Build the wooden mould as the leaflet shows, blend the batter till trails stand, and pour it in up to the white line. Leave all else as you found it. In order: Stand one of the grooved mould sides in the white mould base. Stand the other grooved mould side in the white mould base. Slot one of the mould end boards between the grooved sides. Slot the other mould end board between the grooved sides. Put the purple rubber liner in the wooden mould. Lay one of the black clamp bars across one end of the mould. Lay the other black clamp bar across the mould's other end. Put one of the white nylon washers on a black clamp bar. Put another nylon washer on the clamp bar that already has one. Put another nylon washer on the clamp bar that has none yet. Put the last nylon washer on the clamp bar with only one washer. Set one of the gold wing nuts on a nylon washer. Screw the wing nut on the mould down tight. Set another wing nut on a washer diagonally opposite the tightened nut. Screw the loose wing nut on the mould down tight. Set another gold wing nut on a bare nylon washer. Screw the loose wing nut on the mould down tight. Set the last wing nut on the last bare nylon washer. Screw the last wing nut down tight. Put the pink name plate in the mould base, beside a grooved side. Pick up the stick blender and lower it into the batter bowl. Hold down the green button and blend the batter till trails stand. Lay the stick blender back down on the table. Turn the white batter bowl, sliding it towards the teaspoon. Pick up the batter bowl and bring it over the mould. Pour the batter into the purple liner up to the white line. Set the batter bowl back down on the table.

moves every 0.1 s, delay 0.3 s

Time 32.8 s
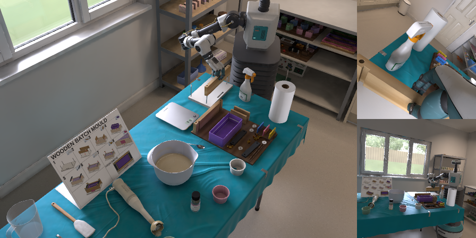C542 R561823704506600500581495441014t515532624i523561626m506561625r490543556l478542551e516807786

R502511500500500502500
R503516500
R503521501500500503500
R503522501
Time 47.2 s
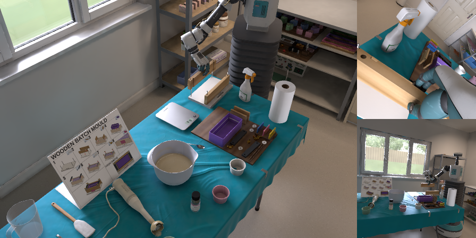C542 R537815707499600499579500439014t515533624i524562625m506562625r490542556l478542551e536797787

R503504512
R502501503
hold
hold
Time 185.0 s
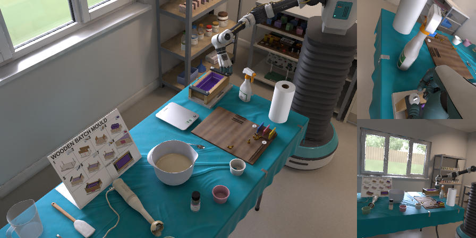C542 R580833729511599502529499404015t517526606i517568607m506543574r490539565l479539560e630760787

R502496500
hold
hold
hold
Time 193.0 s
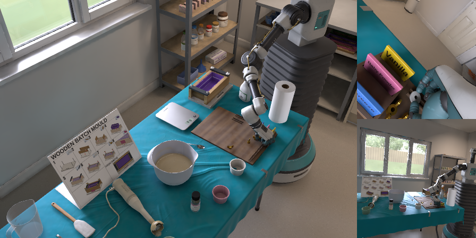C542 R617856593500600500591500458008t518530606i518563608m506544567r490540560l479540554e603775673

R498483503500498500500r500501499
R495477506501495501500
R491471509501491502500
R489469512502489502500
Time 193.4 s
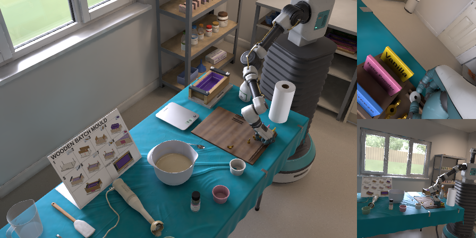C542 R617855593500600500591500458009t518530606i518563608m506544565r490541558l478541552e601774673

R489471512502489502500
R491479510502491501500
R495487506
R499494503500498500500
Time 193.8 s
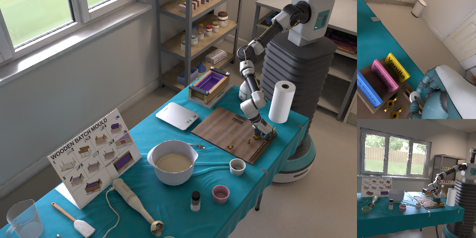C542 R614845596498600501595502468009t518530606i518563608m506545564r490542557l478541552e594765674

R501497501
hold
hold
hold
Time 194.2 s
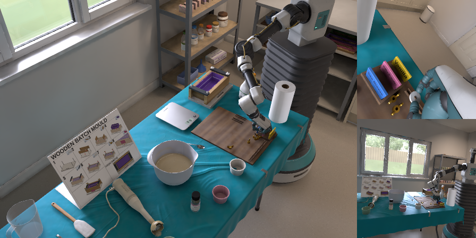C542 R611840598497600502597503476009t518530606i518563608m506545564r490542557l478541552e591759673

B499500499
B494498490
B485496475
R499498503500500500500 B474494457
B465493443
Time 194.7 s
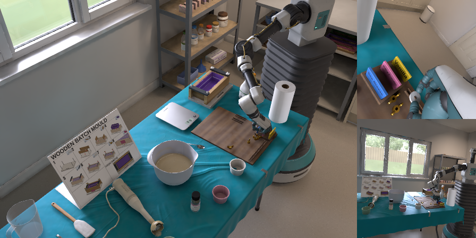C542 R611840599497600502597503475009t518530606i518563608m506545564r490542557l478541552e591759674

B459491434
B458491432
B460492435
B467493445
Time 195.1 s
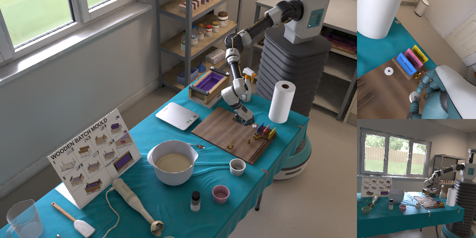C542 R586840620497600503593504463009t518530606i518563608m506545564r490542557l478541552e579758693

B476494459
R503498497 B487497477
hold
hold
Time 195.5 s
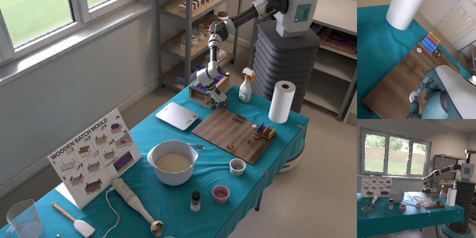C542 R557840655498600502585503447009t518530606i518563608m506545564r490542557l478541552e562759729

hold
hold
hold
hold
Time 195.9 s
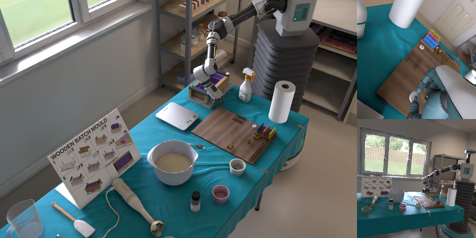C542 R554840659498600503583503445009t518530606i518563608m506545564r490542557l478541552e560759736

hold
hold
hold
R500496503500497500500
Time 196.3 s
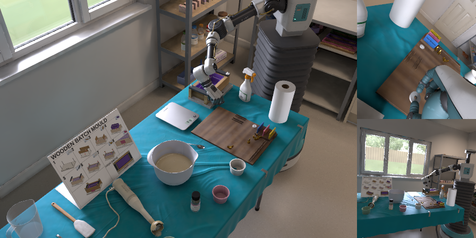C542 R554840659498600503583504445009t518530606i518563608m506545564r490542557l478541552e560759736

R498492508500494499500
R493486514501489499500
R490481520501485499500
R488478524501481499500
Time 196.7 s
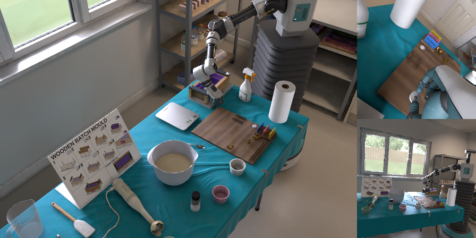C542 R554839659498600503585503447009t518530606i518563608m506545564r490542557l478541552e560758736

R488477526502479498500
R488481526502479498500
R488486525502479498500
R490493523502482498500
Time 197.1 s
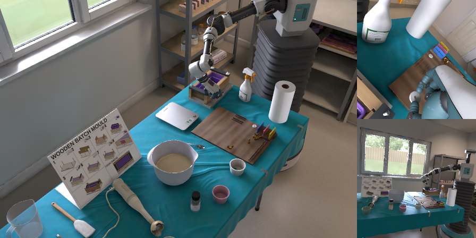C542 R550833667499600503594503466009t518530606i518563608m506545564r490542557l478541552e557752736

R493499519502485499500
R496502512501490500500
R499502507501495500500
hold
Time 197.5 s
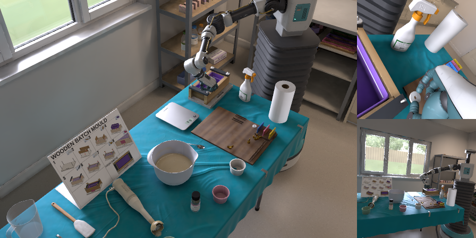C542 R545829676500600505600500491009t518530606i518563608m506545564r490542557l478541552e557749735

R502499502
Rt499502499i501495498
hold
hold
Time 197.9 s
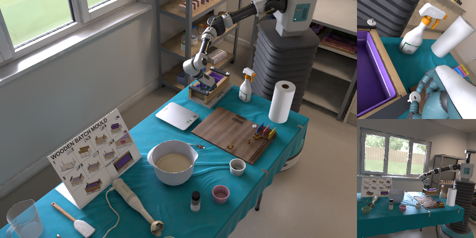C542 R544830678500600506600500498009t518530606i518563608m506545564r490542557l478541552e558752734

hold
R502499501
R502500501
R501501501
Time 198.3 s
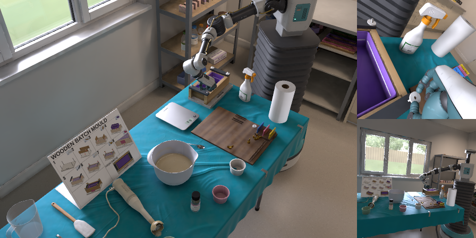C542 R544830678500600507600500498008t517530607i518563608m506545564r490542557l478541552e558752734

R501502501
R502502501
R502502501
R502501501
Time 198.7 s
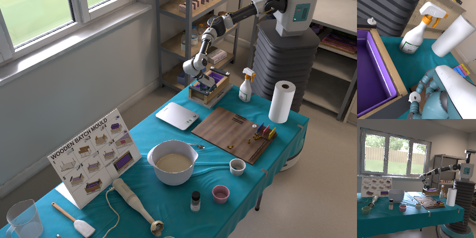C542 R543831678500600507600500498009t517530607i518563608m506545564r490542557l478541552e558753734

R502501501
hold
hold
hold
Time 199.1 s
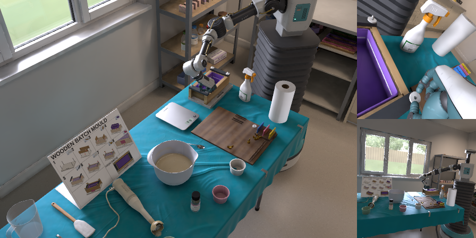C542 R544833678500600507600500498009t517530607i518563608m506545564r490542557l478541552e559754733

hold
R502500501
R502502501
R502504501
R502505501
R502504501
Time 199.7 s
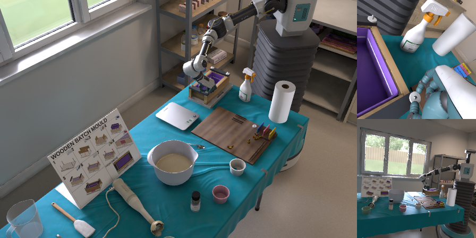C542 R544833678500600507600500498009t517530607i518563608m506545564r490542557l478541552e559755733

hold
R502499501
hold
hold
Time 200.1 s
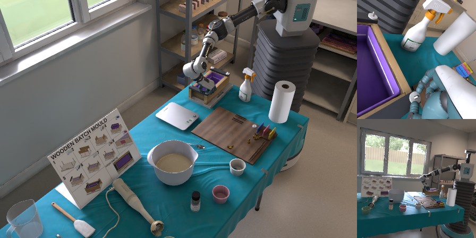C542 R544836678500600507600500498009t517530607i518563608m506545564r490542557l478541552e560758733

Rt499501499i500498499
R501497501t501500500i500499500
Rt500498500i500502500
R502496501t500495500i500504500
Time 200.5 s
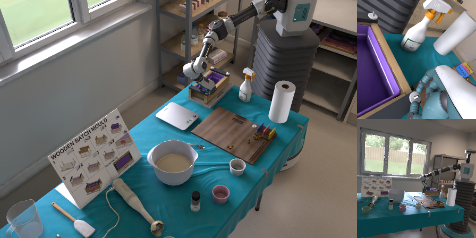C542 R544836678500600507600500498008t517530607i518563608m506545564r490542557l478541552e560758733

R502495501i499505500m500500501r500500501l500500501
R502495501m500499505r500500503l500499504
Rm500499507r500499504l500499503
R502497501m500499507
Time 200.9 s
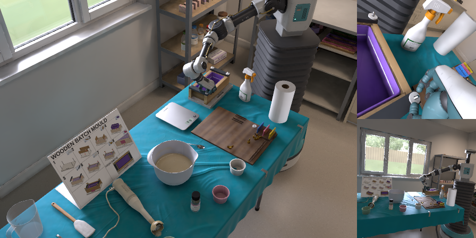C542 R544836678500600507600500498013t517527606i518566608m506545564r490542557l478541552e560758733

Rt500501500m500500505r500500502l500500502
Rr500500502
hold
R501494501r500500502l501500502
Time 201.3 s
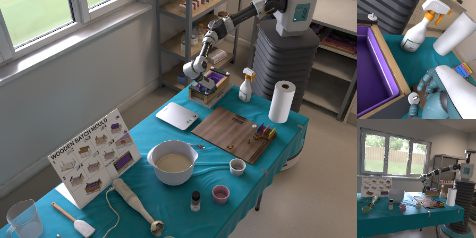C542 R544835678500600507600500498015t517525606i517568608m506543572r490541561l478540555e560757733

R501488501r500500502
R502482501t500501499i500498499r500499502l501499502
R502480501t500504499i501496499m500500498r500500499l500500499
R502483501t500501500i500499500m500500501r500500501l500500501
R502489501t500503499i500497499m500500499r500500499l500500499
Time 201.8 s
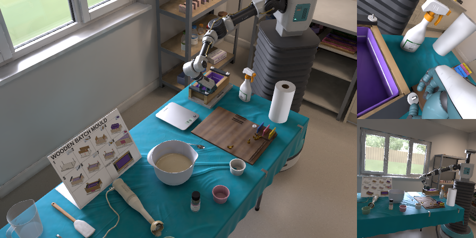C542 R544833678500600507600500498015t517526606i517568608m506543574r490541564l479540558e559755733

R502495501t500499501i500501501m500500501r500500502l500500501
Rm500500501
Ri500501501
hold
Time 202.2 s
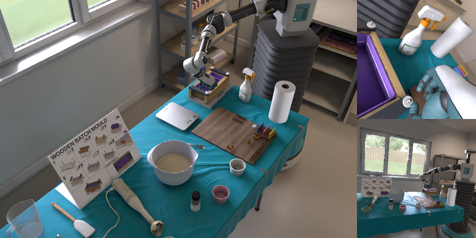C542 R544828678500600507600500498011t517528606i517566607m506543573r490541565l479539559e556748735

B500499507
B499498519
B499497533
B498496545
B498494556
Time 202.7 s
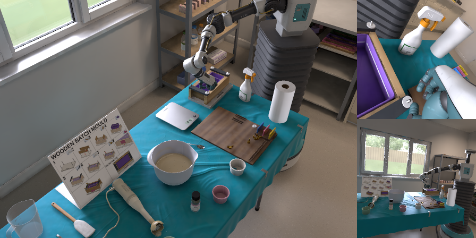C542 R544828678500600507600500499012t517528607i518566608m506543574r490541566l478539559e557748734

B498493566
B498492573
B498492577
B498492578
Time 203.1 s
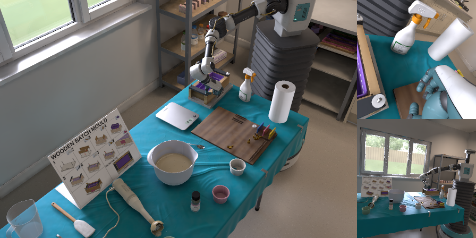C542 R553828662499600506599500511012t517528607i518566608m506543574r490541566l478539559e559748720

B498493577
B498493574
B498493567
B498494559
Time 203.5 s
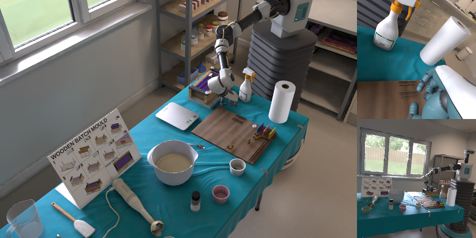C542 R574828637498600506595500532012t517528607i518566608m506543574r490541566l478539559e567748695

B498495549
B499496537
B500498523
B500499511
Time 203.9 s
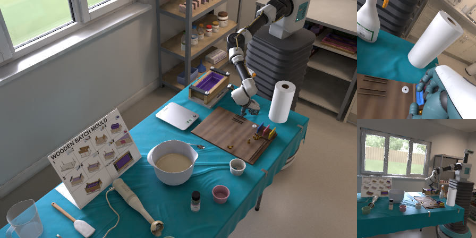C542 R595828621497600506587500549012t517528607i518566608m506543574r490541566l478539559e579748674

hold
hold
hold
hold
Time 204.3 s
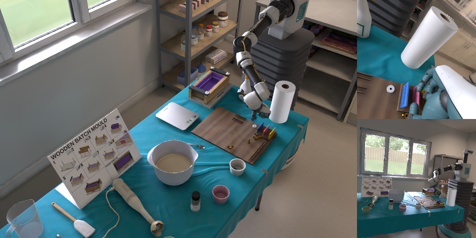C542 R608828613496600506582500557012t517528607i518566608m506543574r490541566l478539559e585748667

hold
R501500503500498500500
R501503505499495499500
R501508509498490499500
